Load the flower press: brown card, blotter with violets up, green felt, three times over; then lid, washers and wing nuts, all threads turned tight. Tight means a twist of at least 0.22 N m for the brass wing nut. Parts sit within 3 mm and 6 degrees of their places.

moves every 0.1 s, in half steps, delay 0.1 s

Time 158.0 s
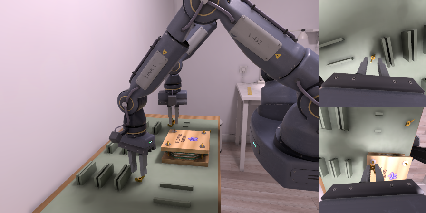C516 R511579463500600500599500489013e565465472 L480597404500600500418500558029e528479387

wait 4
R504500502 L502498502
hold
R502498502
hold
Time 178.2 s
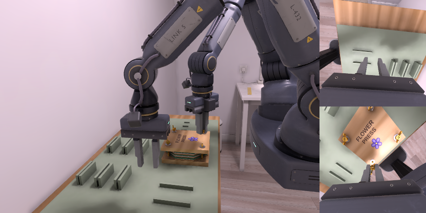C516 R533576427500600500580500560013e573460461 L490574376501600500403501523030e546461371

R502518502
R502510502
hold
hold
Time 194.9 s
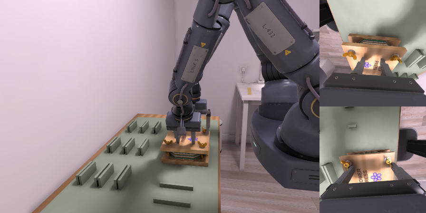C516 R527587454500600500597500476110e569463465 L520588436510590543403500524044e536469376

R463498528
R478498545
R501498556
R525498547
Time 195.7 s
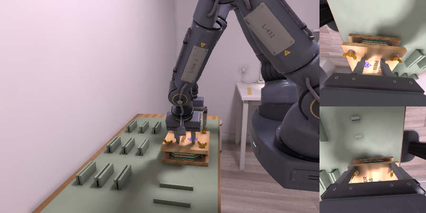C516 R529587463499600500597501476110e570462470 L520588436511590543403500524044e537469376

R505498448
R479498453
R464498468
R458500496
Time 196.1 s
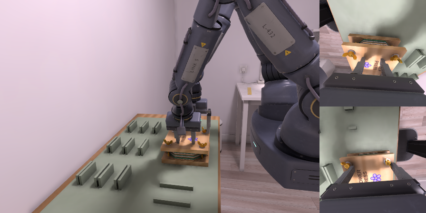C516 R527587454500600501597500476110e569463465 L520588436510590543403500524044e536469376

R459498520
R472498540
R495498550e499498526
R521500551e511490523
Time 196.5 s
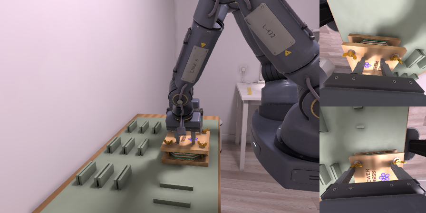C516 R521587458500600500597500476110e566465467 L520588436510590543403500524044e536469376

R536500542
R545498514
R545498487
R534500466
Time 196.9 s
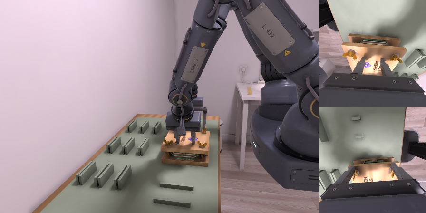C516 R527587464499600500597501475110e569462471 L520588436511590543403500524044e537469376

R511500453
R487500449
R472498456
R459498482
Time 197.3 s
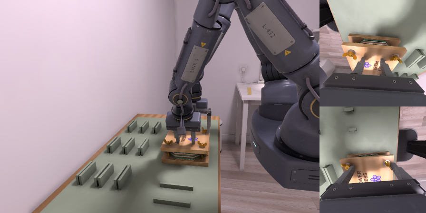C516 R527587455500600501597500476110e569463464 L520588436510590543403500524044e536469376

R457498510
R468498534
R489498549
R513500551
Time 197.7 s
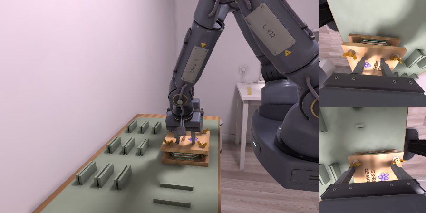C516 R522587458500600500597500476110e566464468 L520588436510590543403500524044e536469376

R529500550
R542500528
R548498497
R536498470e515490473
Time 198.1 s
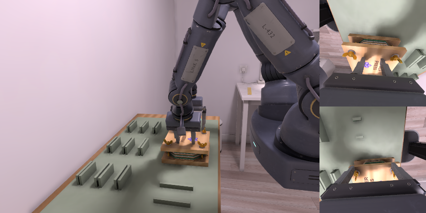C516 R528587464499600500597501475110e570462471 L520588436511590543403500524044e537469376

R520500455e504498462
R495500448
R479500449
R462498470
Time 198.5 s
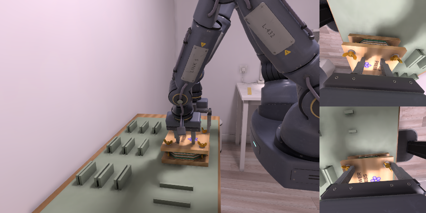C516 R529587456500600500597500476110e570462466 L520588436510590543403500524044e536469376

R456498500
R465498526
R478498543
R501498552
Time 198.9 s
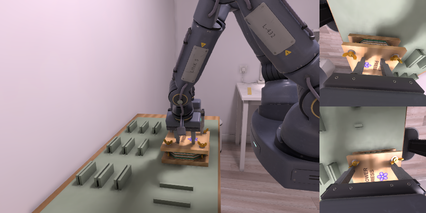C516 R522587458501600500597499476110e566464467 L520588436510590543403500524044e536469376

R517500555
R538500538
R546498507
R541498478
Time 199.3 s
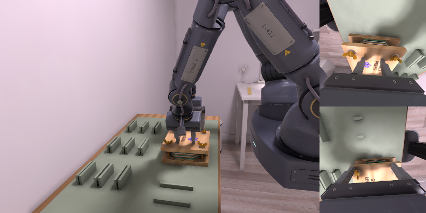C516 R526587464499600500597501476110e568463471 L520588436511590543403500524044e536469376

R528500460
R509500447
R491500446
R468498462
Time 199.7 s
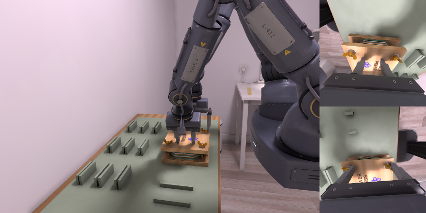C516 R529587456500600500597500476110e570462465 L520588436510590543403500524044e536469376

R457500488
R461500518
R472498534e491506517
R486498531
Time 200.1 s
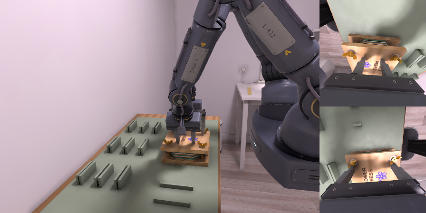C516 R523587456501600500597499476110e567464465 L520588436510590543403500524044e536469376

hold
hold
hold
R500498498 L504510500
R499496490 L504504500
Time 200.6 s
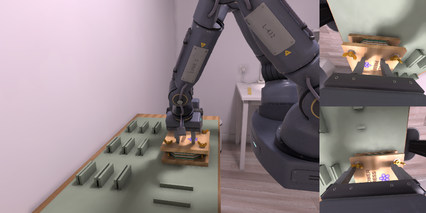C516 R521587458500600500597500476110e566465467 L520588436510590543403500524044e536469376

R501482488 L504490500
R504468492 L502476500
R510468497500496502500 L496468500496492500500
R522480499500488500460 L486472499490480503484
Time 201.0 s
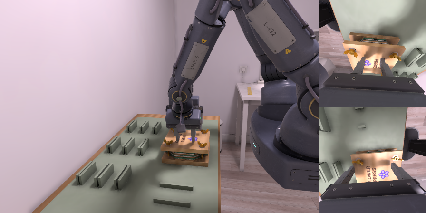C516 R521583456500600500597500476110e569463466 L520585436510590542403500523044e538467376

R546492499500470500460 L468476498480460501500
R568496498500452500460 L452478497472442500500
R580500498500436500500 L444484497464424496500e563484627
R574504498500428500460 L444492493460414494500e560506647
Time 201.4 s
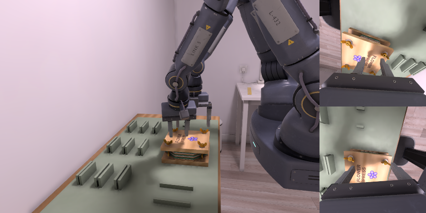C516 R531581456500600500600500501101e574459469 L512580435499596529400502491038e547461386

R550508499500438500460 L458502494461418490500
R524508499500456500460 L476512493471432488500
R510504497500476498460 L488516493479452489500
R504500500500492498472 L498512494490472493500
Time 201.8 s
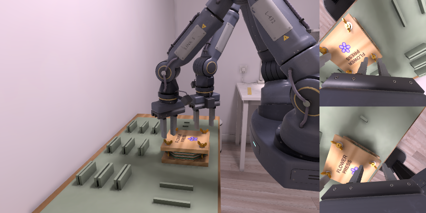C516 R540582456500600500591500541042e578457474 L504581434499600502421500438028e556466414

L502504498496488496500
hold
hold
hold
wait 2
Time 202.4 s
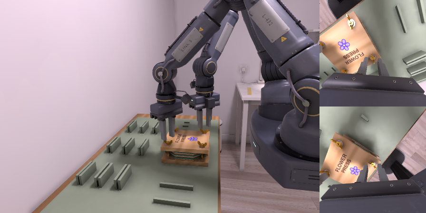C516 R540582456500600500591500541028e578457475 L504582434500600500425500434028e556468416

R502500498
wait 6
R502500500500488502500 L502508498
R502500500500474502500 L502516500
R502498500500462500500 L502524500
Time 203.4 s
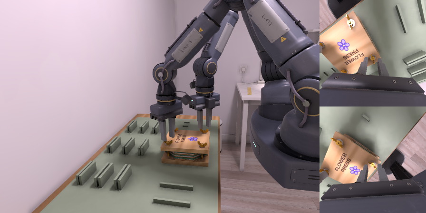C516 R540582456500600500588500547028e577457475 L504583434500600500425501434028e556468416

R500498500500456500500 L502526500
R500502500500466500500 L502518498
R502508498500482500500 L502508500
R502516498
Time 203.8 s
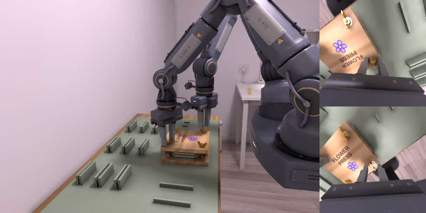C516 R540583456500600500573500568028e576458478 L504588434500600500424500434028e553470417

R502524500
R502522500e481510483
R502516498500500500472 L502498498500500500472
R502506498
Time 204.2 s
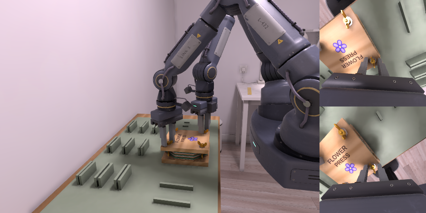C516 R540587456500600500573500568028e573460475 L504588434500600500425500434028e553470417

R502502500
hold
hold
hold
